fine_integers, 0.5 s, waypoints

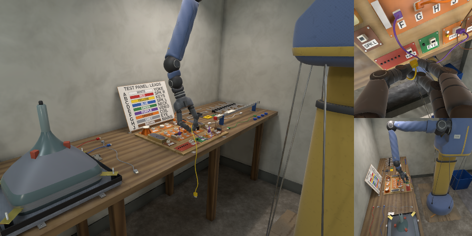R 184 -656 827, -13 37 -92, -94 26 24, 0, tips 0 -12 175, 15 19 179, -15 -3 173. Base. Camera 960 194 1232, -60 -75 -29, -78 62 0
18422,-65574,82665,-17564,24015,5810,0,0,-1243,17506,1517,1899,17905,-1517,-309,17287,0,0,0

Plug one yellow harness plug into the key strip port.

18483,-65501,82621,-17610,24080,5660,0,0,1109,16252,1517,-642,16819,-1517,-1107,16852,-9,-4,-9
